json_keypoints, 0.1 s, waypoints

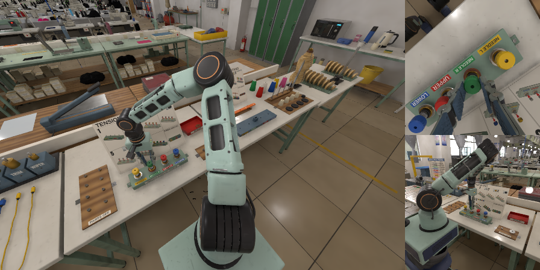R 486 83 107, 1 0 -100, 40 92 0, 31. Base. Camera -12 90 726, 58 -39 -71, -56 -83 0
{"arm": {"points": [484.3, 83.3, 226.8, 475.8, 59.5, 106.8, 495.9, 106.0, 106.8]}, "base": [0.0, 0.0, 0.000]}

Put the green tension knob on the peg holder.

{"arm": {"points": [483.4, 82.7, 226.9, 483.6, 60.2, 106.8, 483.8, 106.0, 107.0]}, "base": [0.1, -0.4, 0.000]}
